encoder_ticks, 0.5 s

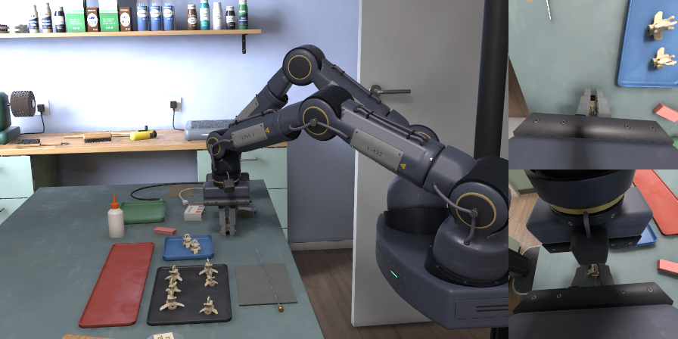R joints 5 48 -30 82 48 76 41, 515 -240 40, 2 74 -68, 100 -3 0, 20. L joints -41 81 -2 41 -11 70 -46, 518 -215 15, -1 -6 -100, 100 -3 0, 10. Torso joints 457. Base. Camera 535 1173 499, -6 -97 -23, -100 7 -2
2102,2596,1704,2981,2597,2911,2518,20,1580,2964,2026,2516,1920,2843,1523,10,457,0,0,2048

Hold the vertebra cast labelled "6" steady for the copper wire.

2105,2590,1702,2975,2592,2923,2522,20,1579,2952,2026,2522,1920,2848,1523,26,457,0,0,2048
